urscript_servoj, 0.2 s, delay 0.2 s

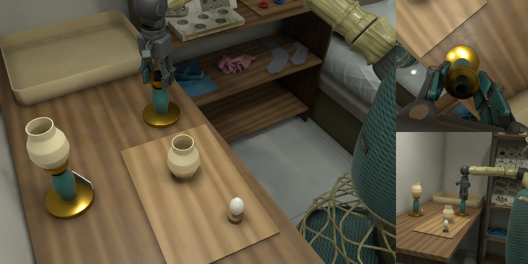R joints 118 36 71 91 -67 -88 -15, 793 -148 951, 0 0 -100, 91 -41 0, 55. Torso joints 437. Base. Camera 611 720 1597, 5 -71 -70, -100 -7 0
servoj([2.0596, 0.6290, 1.2446, 1.5884, -1.1776, -1.5429, -0.2552])
rq_move(130)
set_torso([0.437])
set_base([0.000, 0.000, 0.0000])

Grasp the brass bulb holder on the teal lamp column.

servoj([2.1169, 0.6075, 1.1534, 1.5896, -1.1317, -1.4925, 0.5766])
rq_move(152)
set_base([0.000, 0.000, -0.0001])
